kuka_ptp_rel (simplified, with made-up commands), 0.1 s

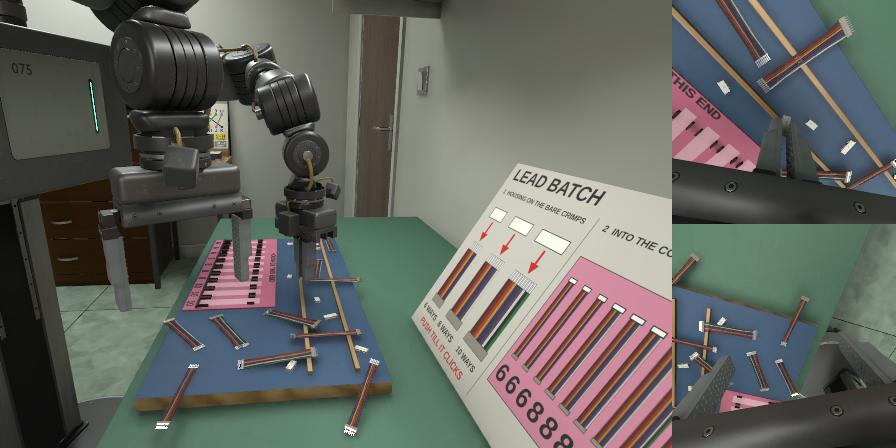R joints 118 35 -121 102 -71 19 17, 532 -290 161, 0 0 -100, -68 -73 0, 110. L joints 97 -10 -114 58 -72 19 34, 588 -13 62, 0 0 -100, 81 -59 0, 7. Torso joints 643. Camera 750 -638 339, -16 95 -28, 98 18 2

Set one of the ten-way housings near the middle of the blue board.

R: PTP_REL {A1 0.11, A2 -0.03, A3 0.03, A4 -0.02, A5 -0.08, A6 0.11, A7 -0.01}
L: PTP_REL {A1 0.06, A2 -0.86, A3 -0.26, A4 -0.06, A5 0.24, A6 0.25, A7 11.21}
L: GRIP(0.2)
SET_torso({t1 -1.0})
